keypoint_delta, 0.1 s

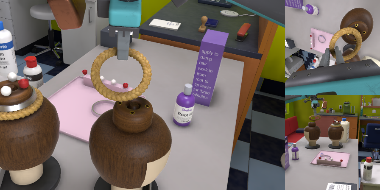R -18 216 493, -2 95 32, 3 32 -95, 18. Camera 549, 5 54 84, 100 -8 0

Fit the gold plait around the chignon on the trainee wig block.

R523508466501499503500498512
